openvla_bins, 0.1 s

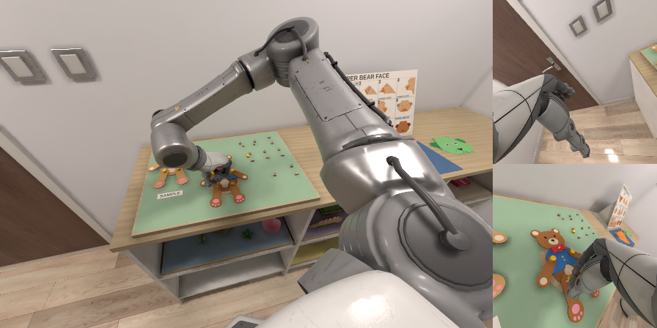R -96 57 601, 0 74 67, 73 -46 51, 0, tips 18 39 123, 19 61 124, 7 48 73, -11 45 65. L -594 40 200, 0 74 67, 58 55 -61, 104, tips 9 10 133, 25 -112 135, 6 -113 135, -11 -113 131. Base. Head -35 42. Camera 500, 0 -74 -67

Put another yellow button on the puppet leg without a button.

128 130 130 128 128 128 0 128 127 128 128 128 128 128 128 128 128 128 128 128 128 128 128 128 128 255 128 128 128 128 128 128 128 128 128 128 128 128 128 128 128 128 128
